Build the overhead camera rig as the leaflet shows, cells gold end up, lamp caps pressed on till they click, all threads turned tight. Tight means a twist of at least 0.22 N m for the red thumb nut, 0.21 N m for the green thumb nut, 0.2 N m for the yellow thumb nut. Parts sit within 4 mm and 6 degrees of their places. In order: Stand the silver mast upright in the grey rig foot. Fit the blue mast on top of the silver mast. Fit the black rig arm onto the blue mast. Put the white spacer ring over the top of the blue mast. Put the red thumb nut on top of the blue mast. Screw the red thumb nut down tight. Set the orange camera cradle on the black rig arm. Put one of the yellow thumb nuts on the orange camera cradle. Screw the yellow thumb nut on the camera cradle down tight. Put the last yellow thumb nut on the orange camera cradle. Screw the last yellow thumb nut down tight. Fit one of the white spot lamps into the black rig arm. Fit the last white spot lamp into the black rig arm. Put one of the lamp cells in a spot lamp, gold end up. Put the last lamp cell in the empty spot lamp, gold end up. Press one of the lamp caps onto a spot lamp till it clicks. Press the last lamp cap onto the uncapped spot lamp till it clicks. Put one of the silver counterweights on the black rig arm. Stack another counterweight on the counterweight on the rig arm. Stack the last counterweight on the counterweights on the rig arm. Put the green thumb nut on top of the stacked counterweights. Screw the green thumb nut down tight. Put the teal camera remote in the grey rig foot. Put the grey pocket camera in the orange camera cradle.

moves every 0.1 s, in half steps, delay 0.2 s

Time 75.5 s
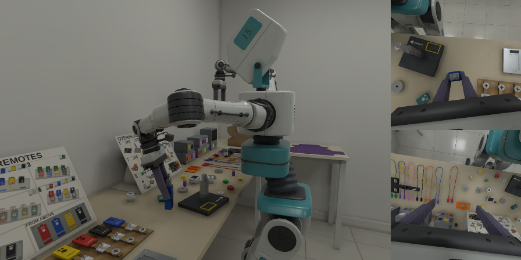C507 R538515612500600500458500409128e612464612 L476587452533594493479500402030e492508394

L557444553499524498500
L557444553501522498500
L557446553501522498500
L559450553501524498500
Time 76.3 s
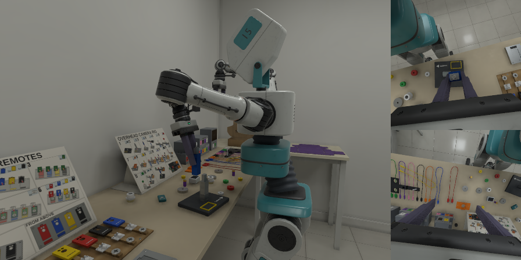C507 R538515612500600500458500409128e612464612 L501564475529594481447499415030e483494412

L519514518
L506520506
L500516500500500500500
hold
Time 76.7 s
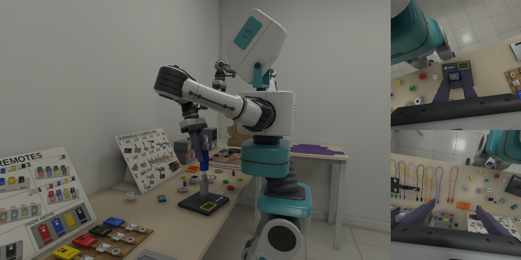C507 R538515612500600500458500409128e612464612 L508564482528594480442500419030e481490421

hold
L500500500
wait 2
L499502502
L499506502
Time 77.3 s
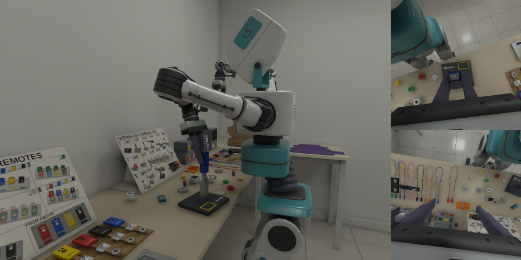C507 R538515612500600500458500409128e612464612 L508565482528594480441500419030e480491421

L499508502
L500508500
L500510500
L500510500
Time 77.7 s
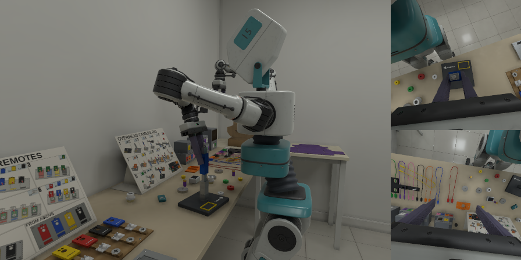C507 R538515612500600500458500409128e612464612 L508567482528594480441500419030e480491422

L500510500
L500510500
L500510500
L500510500
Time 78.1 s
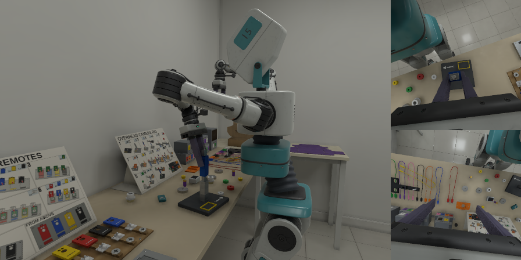C507 R538515612500600500458500409128e612464612 L508569482528594480441500419030e479492422

L500510500
L500510500
L500510500
L500510500
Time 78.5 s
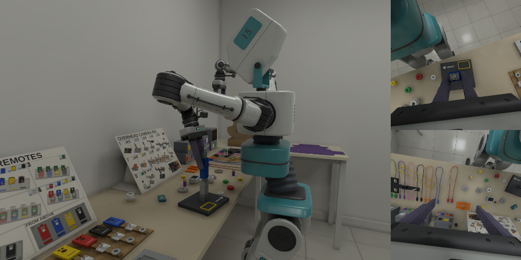C507 R538515612500600500458500409128e612464612 L508572482528594480441500419030e479493422

L500510500
L500510500
L500506500
L499502502
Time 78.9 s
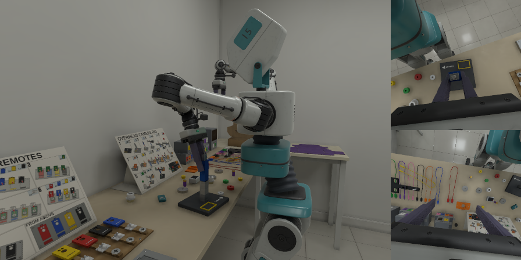C507 R538515612500600500458500409128e612464612 L508574482528594480441500419030e478495423

hold
L500502500502502501500
hold
hold
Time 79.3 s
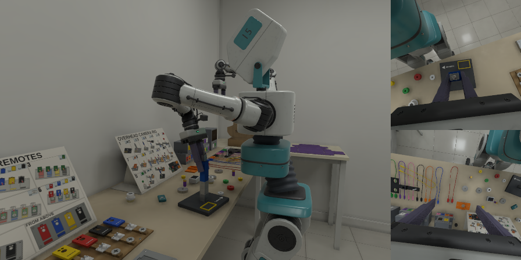C507 R538515612500600500458500409128e612464612 L508574482528594480441500419030e478495423

hold
R501500504499502502500
R503498511499504504500
R506498521500506508500
R508500528498508512500e531516507
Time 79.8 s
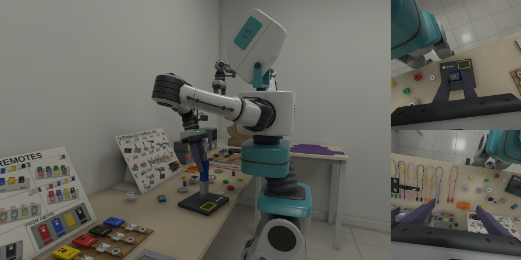C507 R538515613499600500458500409128e612464612 L508574482528594480441500419030e478495423

R511502533496512513500e536520507
R512502537495514515500e541530510
R511506541494514519500e544540513
R509510545494514521500e545548516
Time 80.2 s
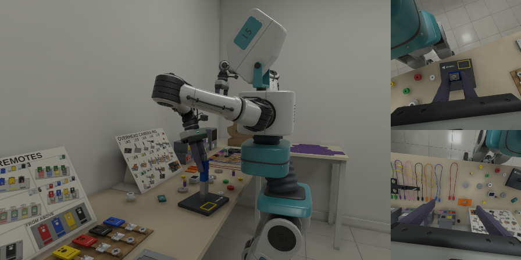C507 R540515618491600498452494412128e618468614 L508574482528594480441500419030e478495423

R508514544493514523500e543556517
R502520542491514522500e540564519
R495526538489512524500e532568520
R484530531488510526500e525578522
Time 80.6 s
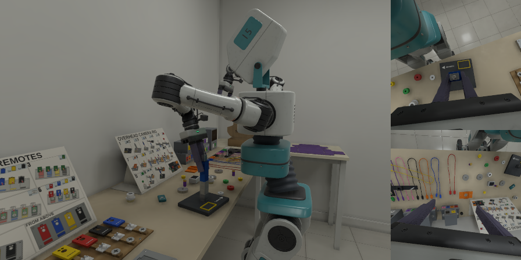C507 R542517628475597495445481418128e628479618 L508574482528594480441500419030e478495423

R475532522488506526500e514584523
R462534514489502524500e499584523
R449536503489498522500e484586524
R440538490490494518500e470580522
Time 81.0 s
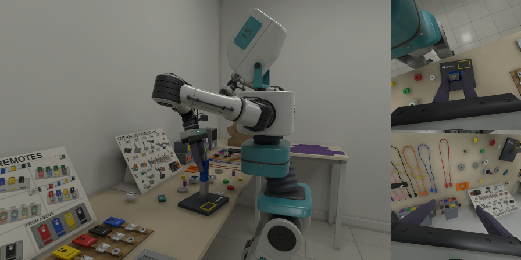C507 R539523635456589488445463425128e634496622 L508574482527594480441500419030e478495423

R434538478493490515500e458572521 Le501502496
R432540469495486509500e447566522
R429538458500480506500e436554518
R430540449506476502500e426542515
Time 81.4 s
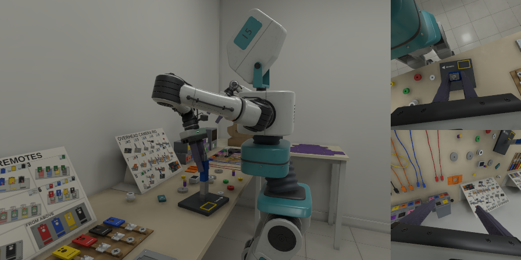C507 R527532633444580480455450426128e627514628 L508574482528594480441500419030e478495423

R433536444511472497500e423528512
R438530442514472496500e420512509
R442524443518472495500e421502505
R448520444521472494500e422494501
